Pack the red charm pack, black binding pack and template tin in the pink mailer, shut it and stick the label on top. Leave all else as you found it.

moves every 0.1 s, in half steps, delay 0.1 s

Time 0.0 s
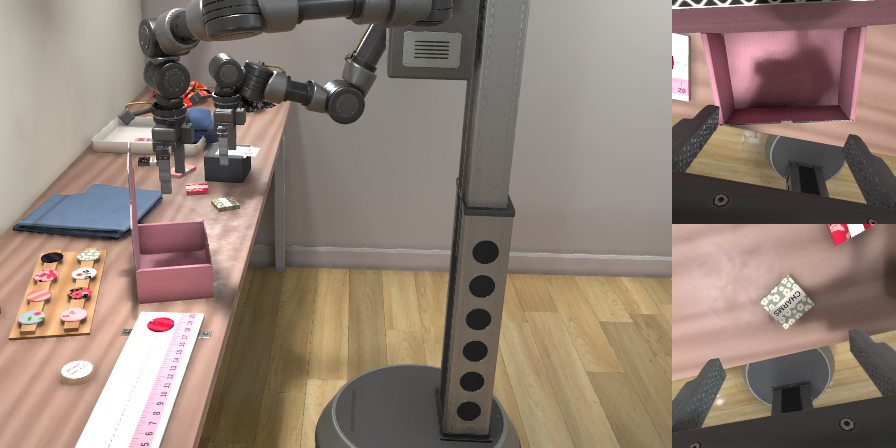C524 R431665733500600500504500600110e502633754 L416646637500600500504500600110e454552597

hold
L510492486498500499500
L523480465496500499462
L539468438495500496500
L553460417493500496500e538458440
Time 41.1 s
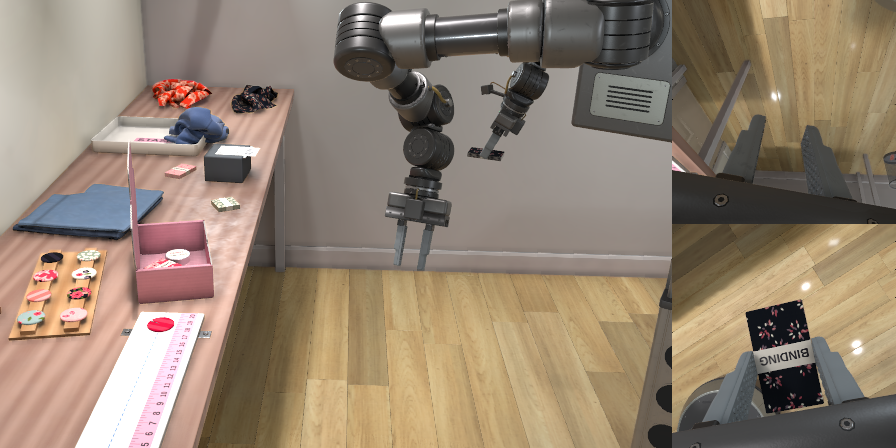C524 R598664747462591514535500594049e681581756 L535664580486592463594501466033e512561577

R498502501 B492500498
B499500501
B509500509
B519500519
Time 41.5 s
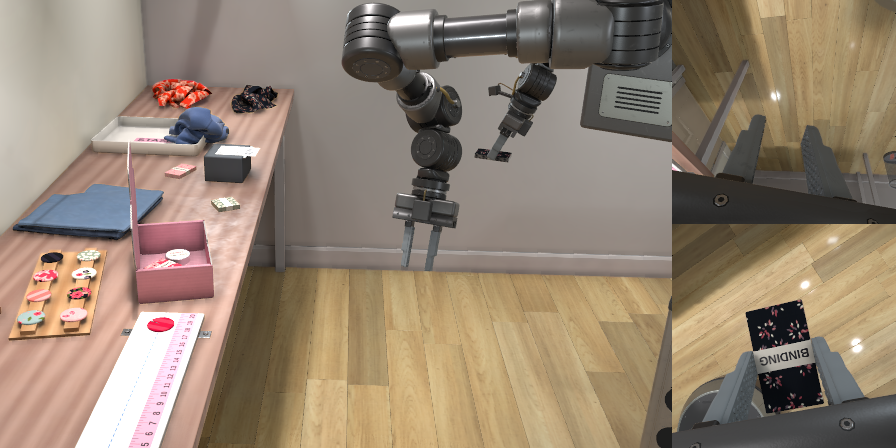C524 R600664747462591514535500594049e682581756 L536664581485592463594501465033e512561577

R494502500 B529501532
L494504500 B538501542
R490502499 B546502548
L497502497 B553503553
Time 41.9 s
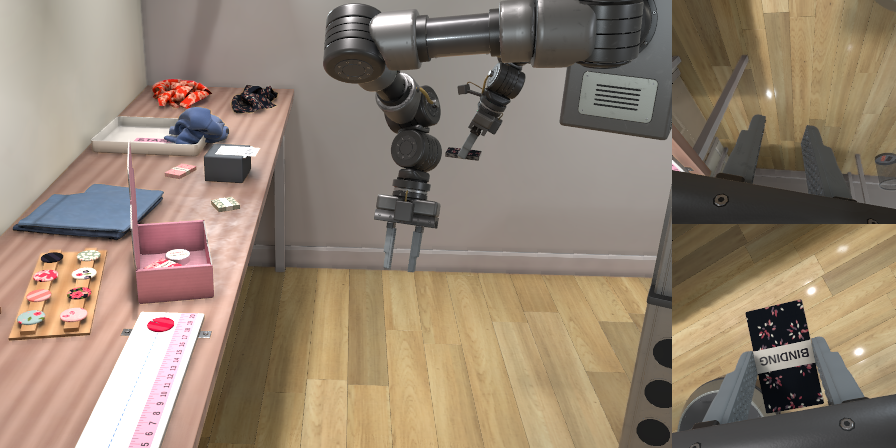C524 R572665748461591510526500596049e654581765 L525664577489592461597501474033e501561571

B559504558
B564504560
B568505562
R496500499 B569505564
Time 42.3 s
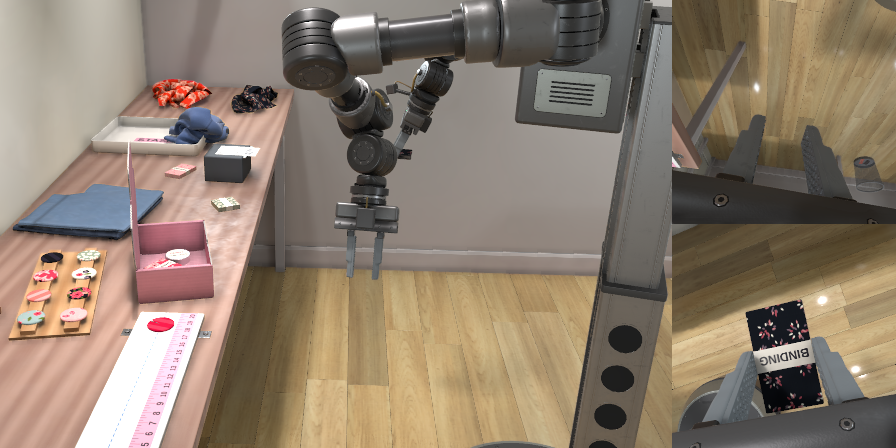C524 R523665744459591503509500600049e601581774 L507664567496592460600501491033e485561557

B570505563
B569505561
B567505559
B563504555
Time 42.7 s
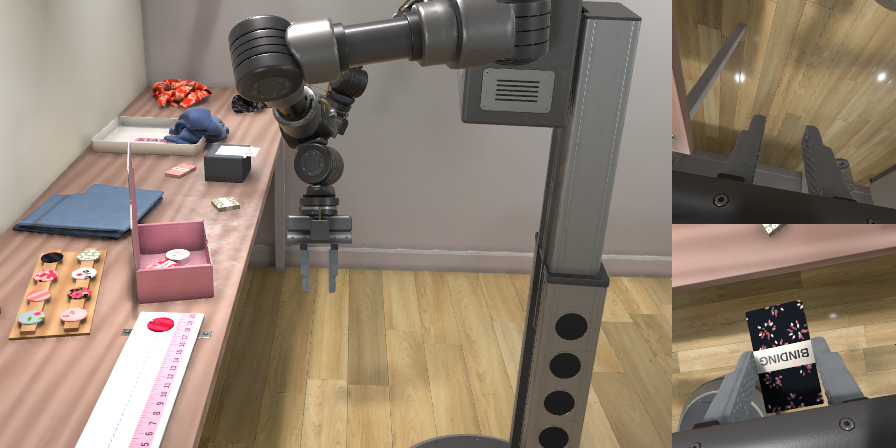C524 R472665729460591496490501600049e542581774 L489664552504592460599500510033e470561538

B558504549
B551503543
B544503537
B535502529
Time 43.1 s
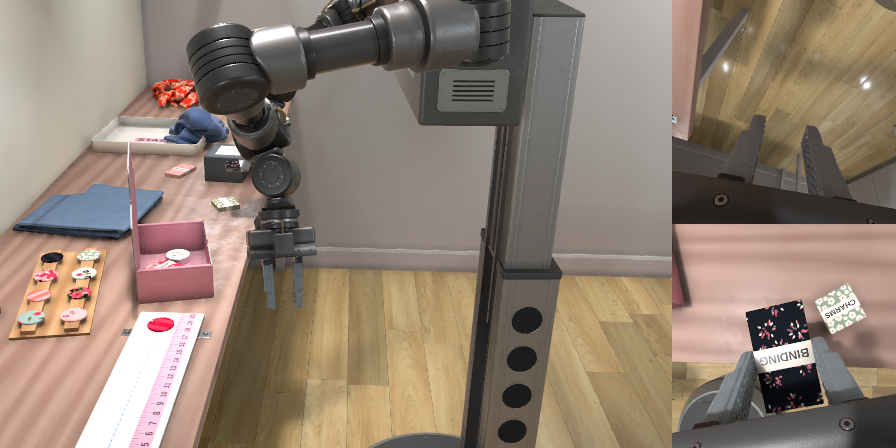C524 R435665712461592490477500597049e499581767 L477665540509592461597500524033e460561523

B526502521
R508496502 L504498501 B517502512
R507496504 L503498503
hold
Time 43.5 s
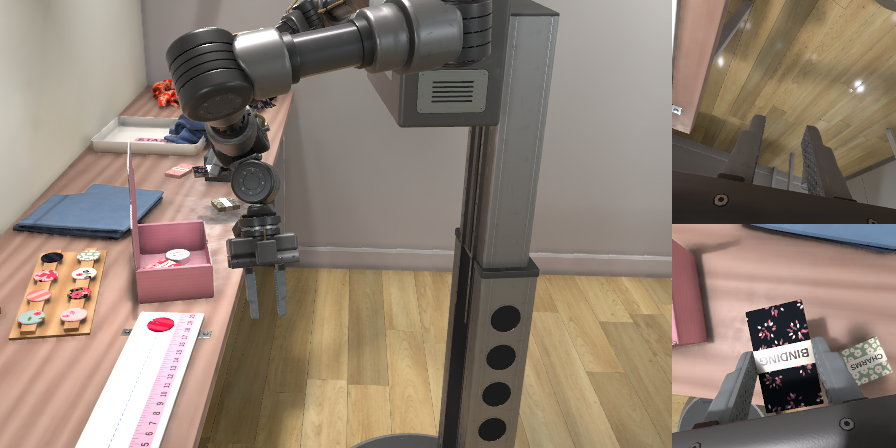C524 R424665706461592489473500596049e486581764 L472665535511592461596500528033e456561518

hold
hold
R499500498
hold
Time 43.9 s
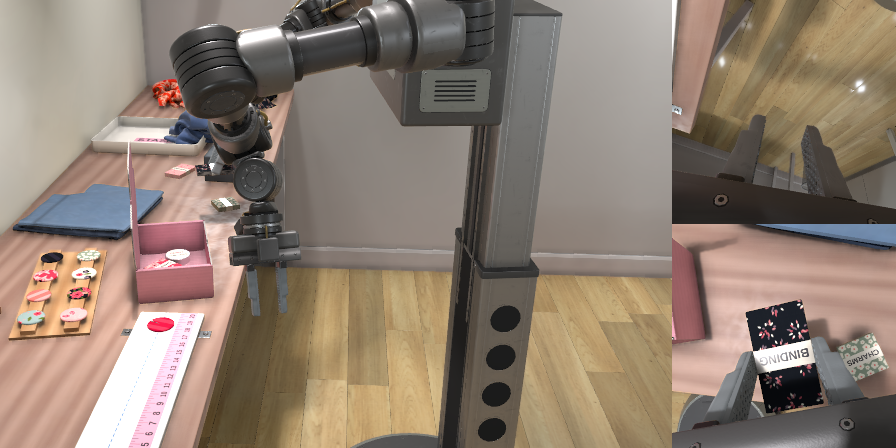C524 R425665707461591488473500596049e486581764 L473664536511592461596501528033e456561519

hold
hold
hold
hold
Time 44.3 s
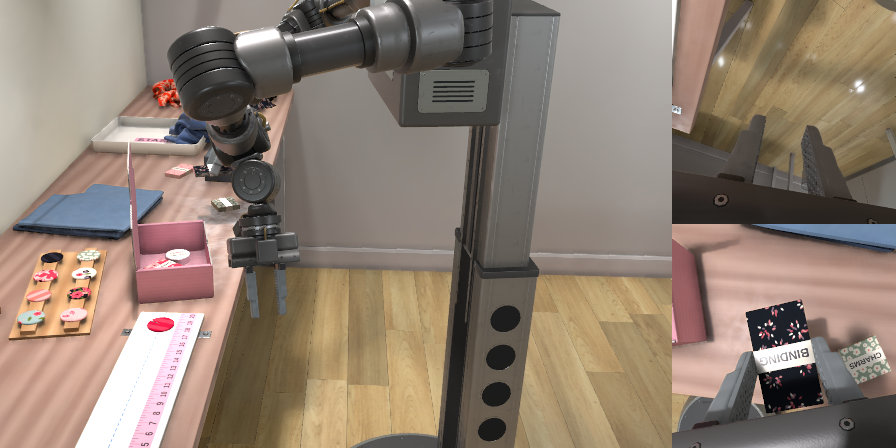C524 R425665707461591488472500596049e486581763 L473664536511592461596501528033e457561518

hold
R497502468500498500500 L475496516510500503500 B500500500
R494502434500496500500 L449488533520500504500
R492502398500492500500 L421480550529502506500
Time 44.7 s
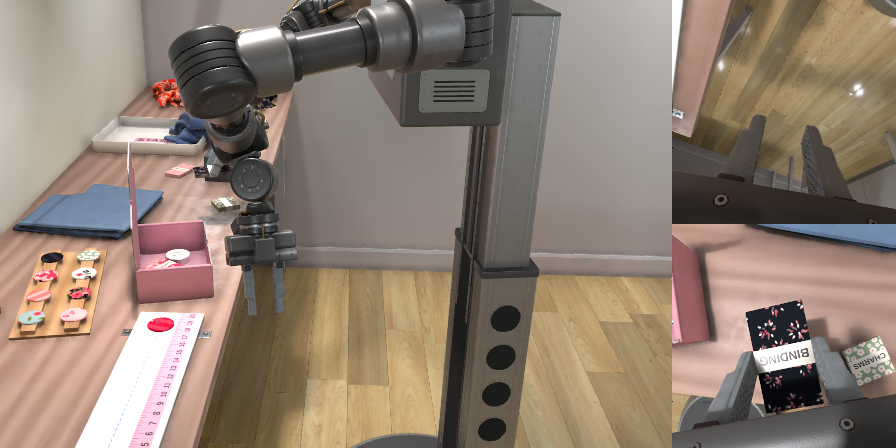C524 R424665701461591488471501596049e483583761 L469663539510594467596500528033e457559516

R489500380500492500500 L406474558535502508500
R488498369501492498500 L397470562539502509500
R487496365500490500500 L394468563541502510500e516472467
R488496369502490501500 L396468564540502512500e510480478
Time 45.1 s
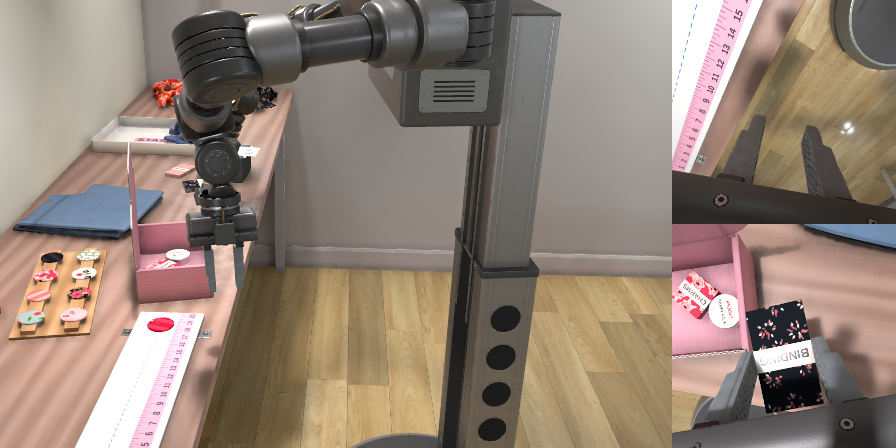C524 R422665675462591485465501594049e468593744 L449658551504600492596498527033e460553510

R490500368502490501500e425526391 L395468568540502512500
R489502370500490500500 L397470568540502512500
R489508370500490500500 L397474568540502512500
R489514372500492500500 L399482571538502511500
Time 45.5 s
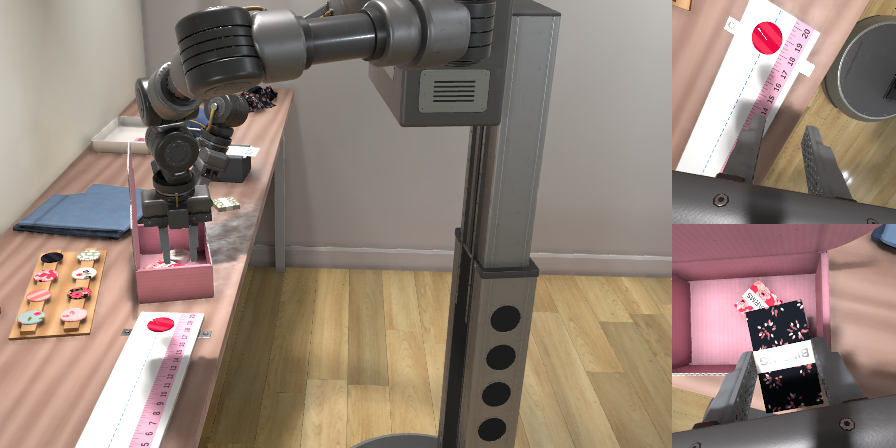C524 R419665649463591483459500591049e455598722 L428652565496598519597499525033e461553508

R491522373500492500500 L399490575537502510500
R491528387500492500500 L411498572533502509500
R492532406500492500500e489516416 L425506564529502508500
R494528434e494510442 L447510547519500506500
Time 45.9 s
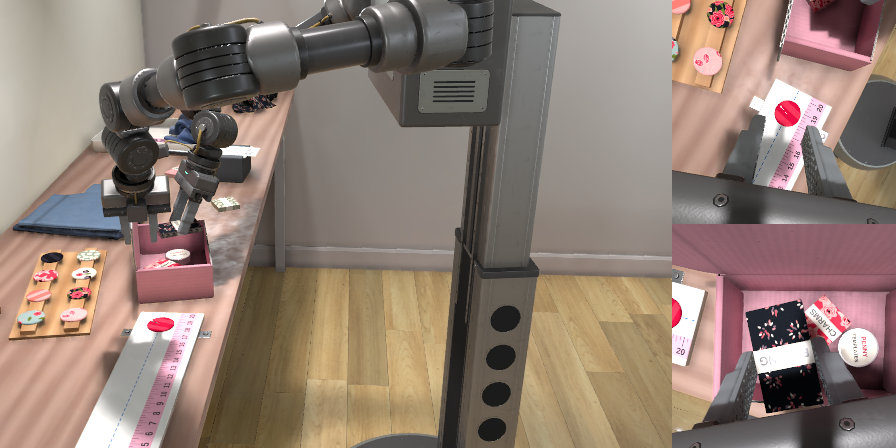C524 R418671626465592482454500589049e451603701 L409650578491591541597499523033e459559514

R497520460 L468510530512500503500
R499510483 L489506516
L498502508
hold
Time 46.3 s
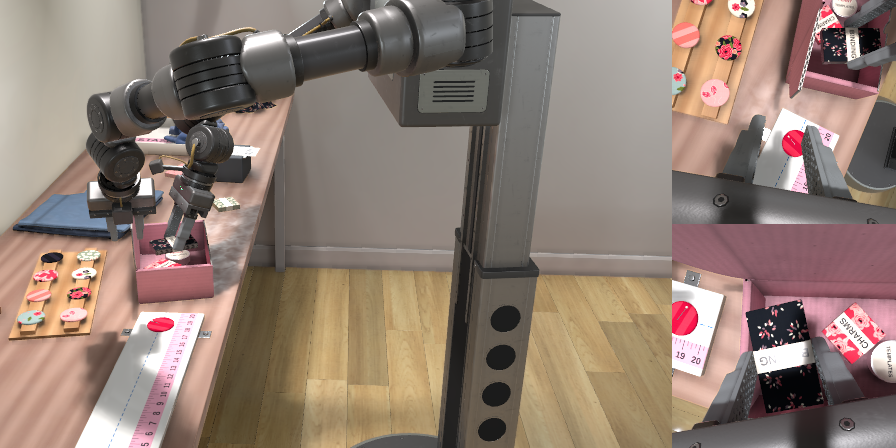C524 R417674620464592481453500588049e450604696 L405652582490588546597499523033e457562517

hold
R501500502500498500500
hold
R500500500
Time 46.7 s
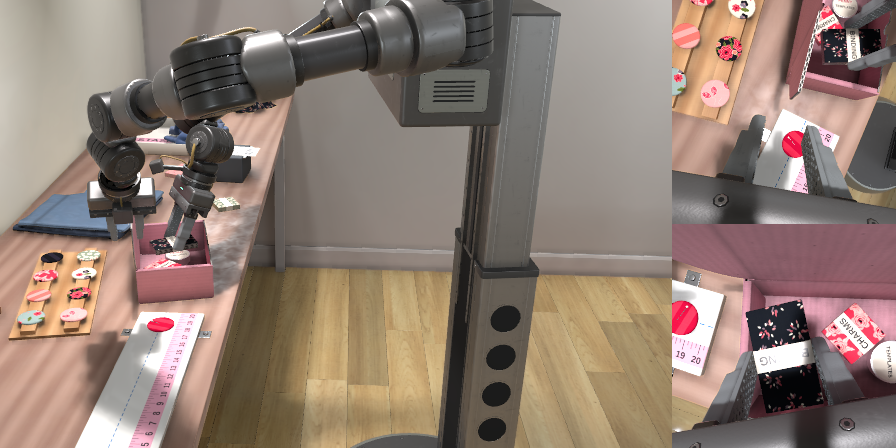C524 R417674621465592481452500588049e450604696 L405652582490588546597499523033e457562517

hold
R505512506
R510536517499502502500
R513560520499504502500
R509572513
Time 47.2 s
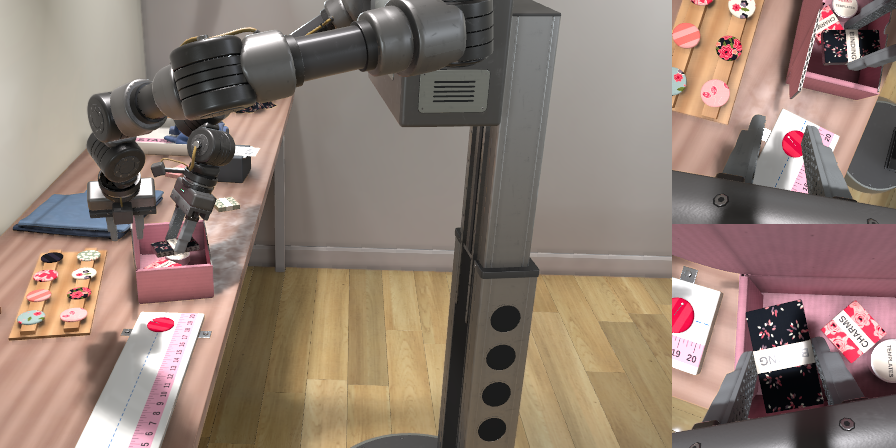C524 R418679622464591481453500588049e453607699 L405652582490588546597499523033e457562517

R503574505
R500574500e514518494
R501560498
R499538498
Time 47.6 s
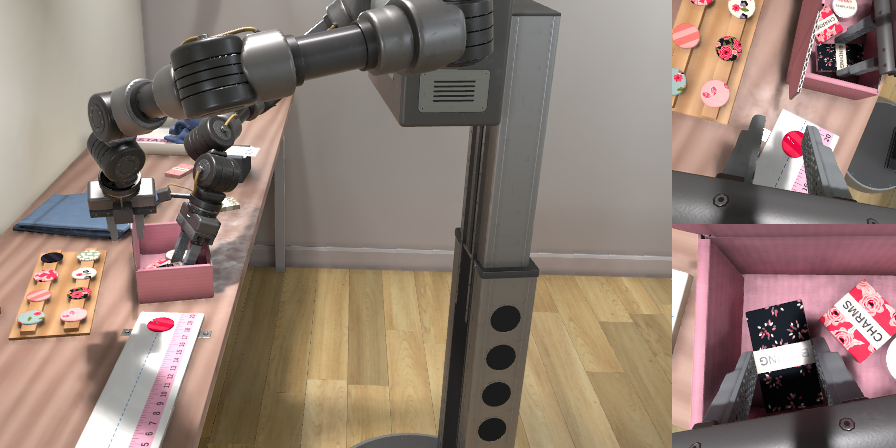C524 R419694623464591481454500589049e457611697 L405652582490588545597500523033e457562517

R500520500
hold
hold
hold
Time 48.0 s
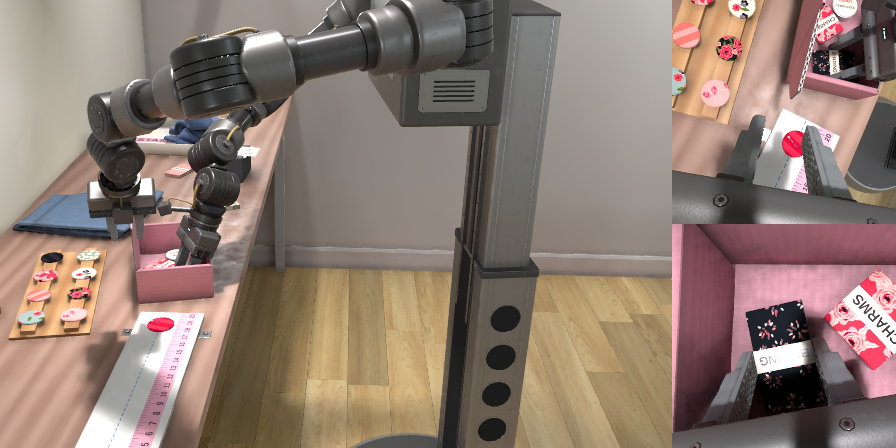C524 R419697623463591481454500589049e457612697 L405652582490588545597500523033e457562517

hold
R500500500500500500510
hold
hold
hold
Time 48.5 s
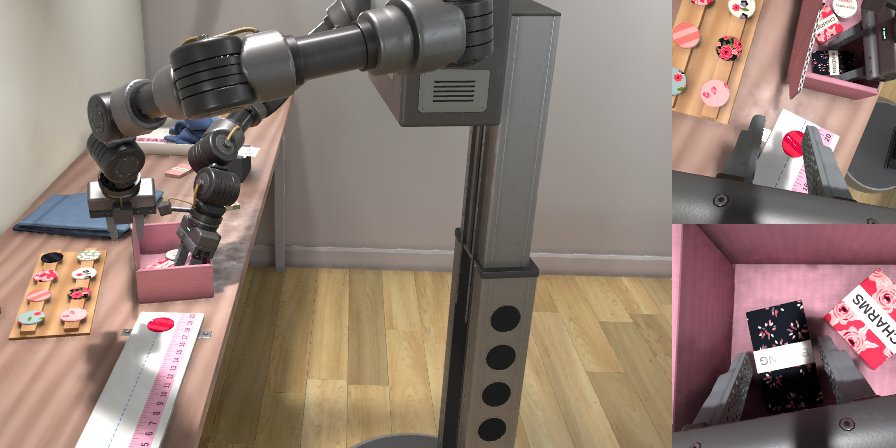C524 R419697623463591481454500589059e457612697 L405652582490588545597499523033e457562517

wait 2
R500478500
R502452501
R500426500
R501416504501498498500e478472512
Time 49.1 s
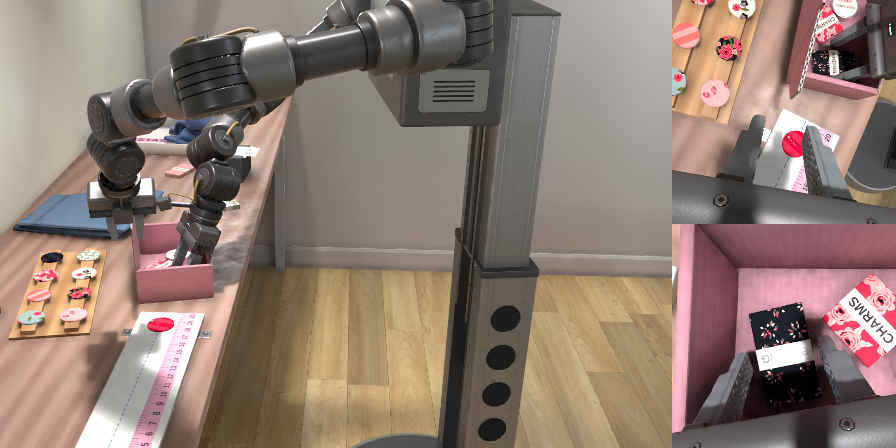C524 R419691623464591481454500589059e456610699 L405652582490588546597499523033e457562517

R504414522500494494500e474462524
R510422546501486488475
R509430577502474480500
R506436602501464475500
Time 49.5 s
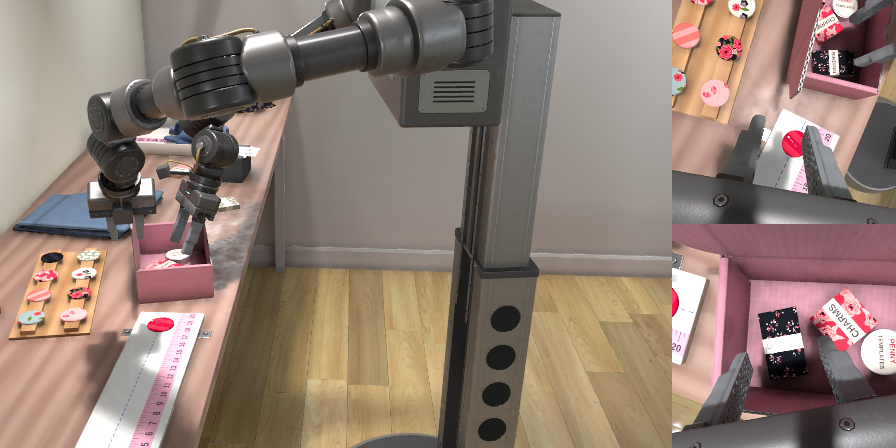C524 R420675629469593479448502585059e452602707 L405652582490588546597499523033e457562517

R496438615499456475500
R487440617496452476500e492412593
R472440613493450479500e492406579
R461442607492446485500e493408562 L501500498
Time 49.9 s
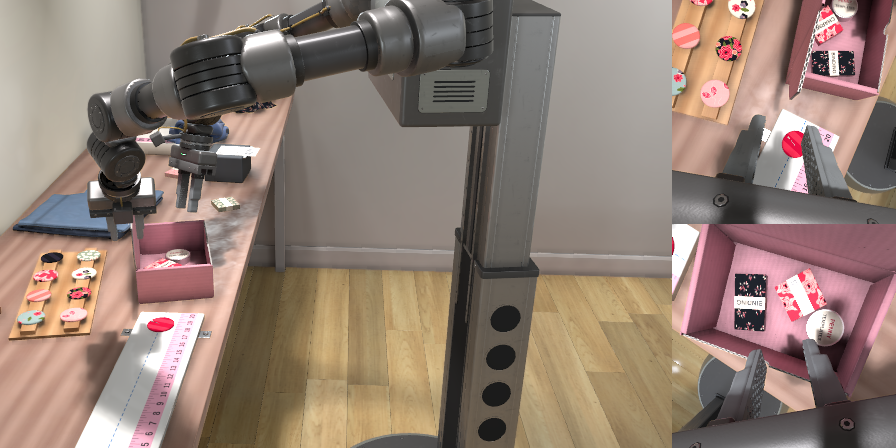C524 R419663652492596472426513566034e450586726 L405652583490588545597500523033e457562517

R450444602490442491500e490414541
R438448599488438499500e477412516
R420454589488434507500e470420487
R406466573487430517500e459436455
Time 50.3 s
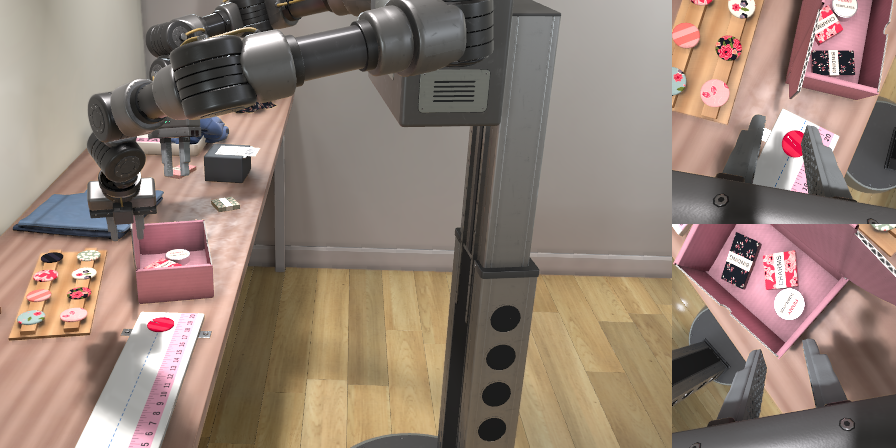C524 R408652672509593466407520530034e447569730 L405652582490588545597500523033e457562517

R401486540488432526500
R407506511492440529500
R430514490495456524500
R459514484499474516500
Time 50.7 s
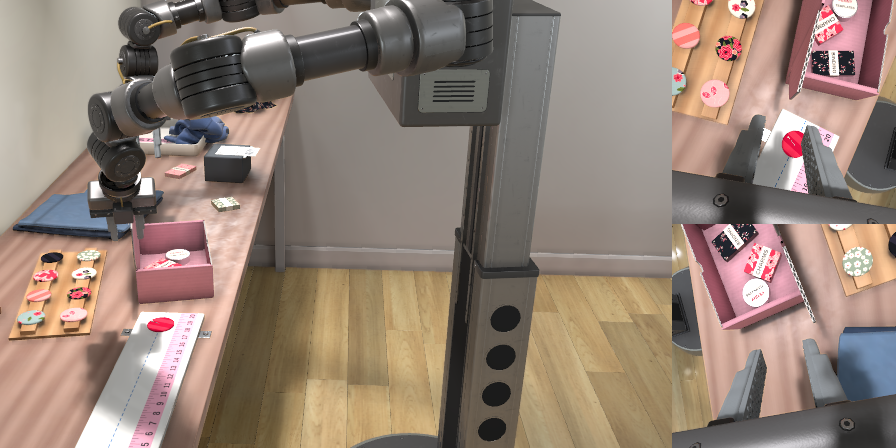C524 R389650680510592463401505485034e439564714 L405652582490588545597500523033e457562517

R483512487
R497506495501498504500
hold
hold
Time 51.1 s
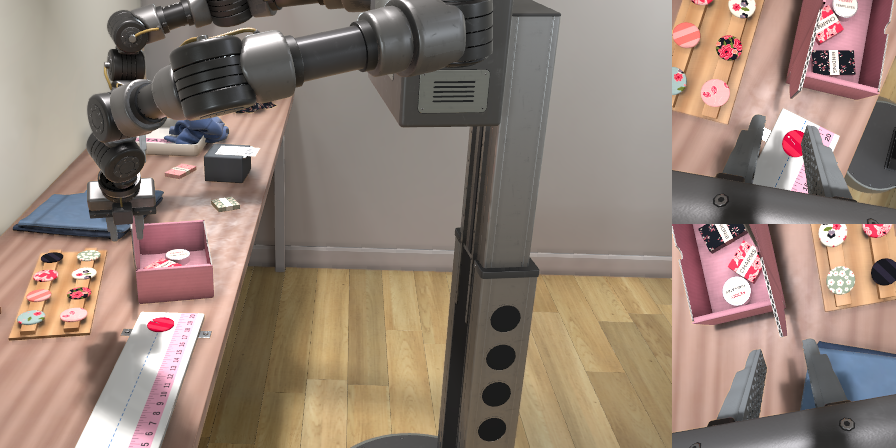C524 R385651677508593463402500478034e438564712 L405652582490588546597500523033e457562517

hold
hold
hold
R501500498
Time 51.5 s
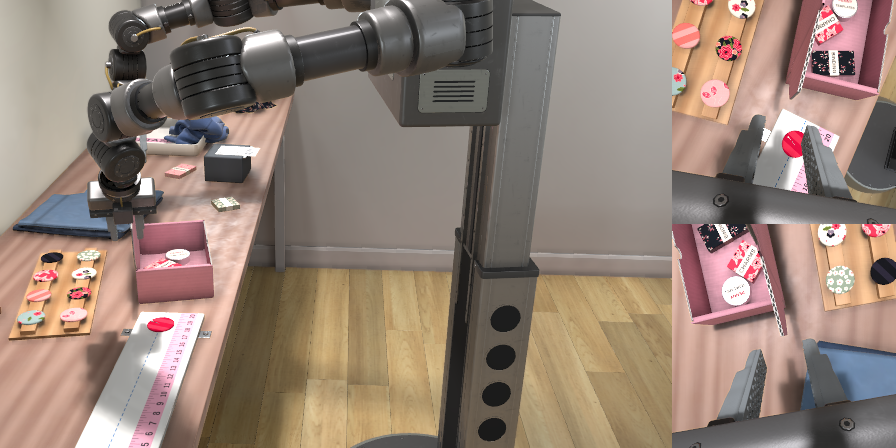C524 R385651677508593463402500479034e438565712 L405652582490588546597499523033e457562517

hold
hold
hold
L500498506
